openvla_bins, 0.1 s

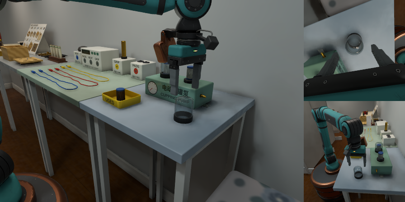R 97 -40 576, -1 93 36, -74 24 -63, 85. Camera 275, 1 -93 -36

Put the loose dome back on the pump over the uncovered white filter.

128 136 131 128 128 128 178
